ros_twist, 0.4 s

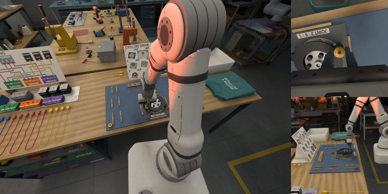R 399 87 83, -2 2 -100, -3 100 2, 27. Base. Head -6 52. Camera -1 142 708, 61 -7 -79, -11 -99 0

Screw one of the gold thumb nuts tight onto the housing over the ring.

twist: {linear: {x: 0.001, y: 0.001, z: -0.007}, angular: {x: 0.00, y: 0.00, z: 0.00}}
gripper: {position: 0.000}
cmd_vel: {linear: {x: 0.000, y: 0.000}, angular: {z: 0.000}}
head: {pan: 0.00, tilt: 0.00}
